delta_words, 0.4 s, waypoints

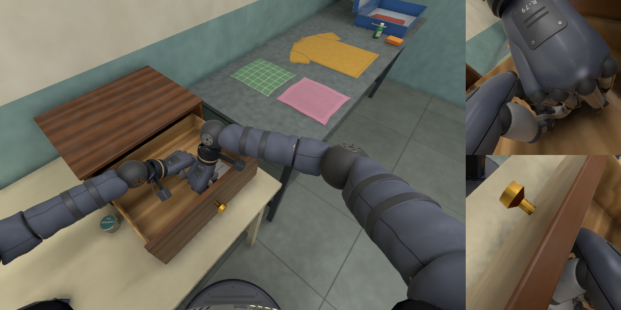R -73 614 332, 17 96 22, -65 28 -70, 3, tips 15 29 123, 24 47 124, 7 48 124, -10 42 58, -22 41 53. L -131 613 387, 26 95 18, -65 31 -69, 2, tips 15 -35 125, 23 -49 125, 6 -55 125, -10 -42 59, -21 -41 53. Base. Head 0 53. Camera 638, 0 79 61, 100 0 0

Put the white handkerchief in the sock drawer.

R down 1 tipaway 0 open 27t500495501i500523502m500522500r500497506l500499506 L down 1 tipaway 0 open 30t500512499i500479500m501486500r500501507l501502506 B500500500
